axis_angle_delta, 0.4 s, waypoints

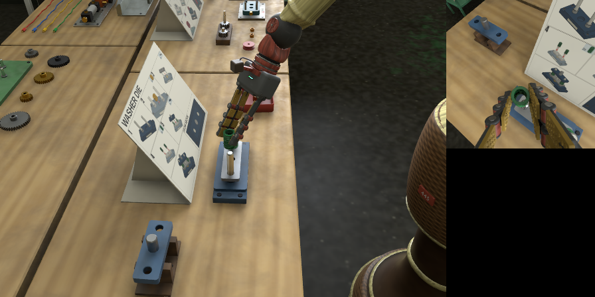R 683 -199 192, 53 14 -84, 24 -97 -1, 28. Camera 955 633 874, -22 -74 -64, -95 31 -3

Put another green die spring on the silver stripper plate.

position: -0.3 -0.9 -1.1; rotation: -0.12 0.20 -0.97 0.9; gripper: 1.8
